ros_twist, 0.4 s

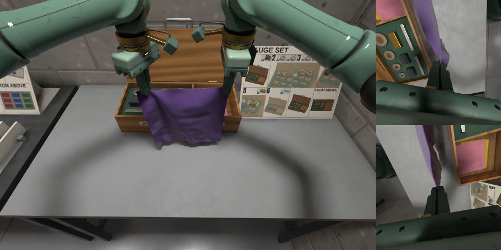R 512 -106 297, -1 1 -100, 100 -3 -1, 2. L 514 114 292, 0 0 -100, -88 48 0, 2. Base. Head 0 50. Camera 126 0 602, 64 0 -77, 0 -100 0

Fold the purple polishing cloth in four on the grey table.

right_twist: {linear: {x: 0.042, y: 0.000, z: -0.017}, angular: {x: 0.00, y: 0.00, z: 0.00}}
right_gripper: {position: 0.000}
left_twist: {linear: {x: 0.043, y: -0.001, z: -0.015}, angular: {x: 0.00, y: 0.00, z: -0.63}}
left_gripper: {position: 0.000}
cmd_vel: {linear: {x: 0.000, y: 0.000}, angular: {z: 0.000}}
head: {pan: 0.00, tilt: 0.00}
